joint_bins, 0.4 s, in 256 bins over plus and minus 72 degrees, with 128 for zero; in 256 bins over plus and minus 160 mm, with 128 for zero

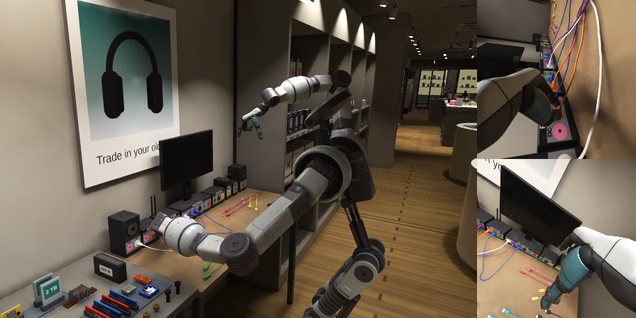R joints 8 142 40 123 -75 56 -113, 583 -141 509, 0 0 -100, 100 0 0, 85, tips 21 -14 152, 22 129 153, 8 55 93. L joints 51 59 -32 87 109 -40 -112, 808 410 59, 76 -5 -65, -4 99 -12, 0, tips 19 -44 153, 25 -70 155, 9 -56 79. Torso joints 485. Base. Camera -320 1540 835, 49 -84 -24, -86 -50 1

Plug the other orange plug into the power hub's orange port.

128 128 128 128 128 128 128 184 128 128 128 128 128 128 128 128 128 129 127 128 126 128 126 127 1 128 122 126 129 133 126 128 128 128 128 128 128 128
